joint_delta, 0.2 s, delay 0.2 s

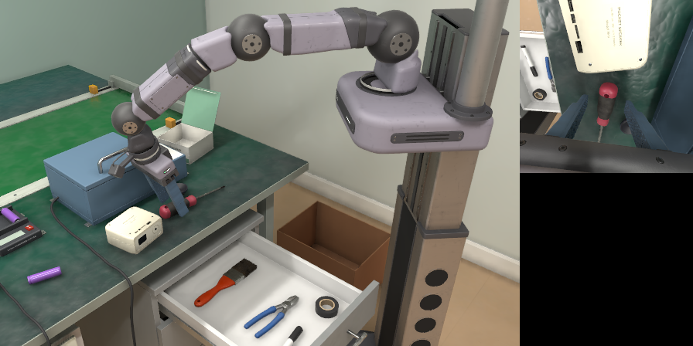R joints -4 81 47 -12 67 -30, 552 -18 791, -24 -20 -95, 65 -76 0, 70. Torso joints 885. Camera 405 1030 1512, -6 -85 -52, -100 7 0

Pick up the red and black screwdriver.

R504513499500488498500
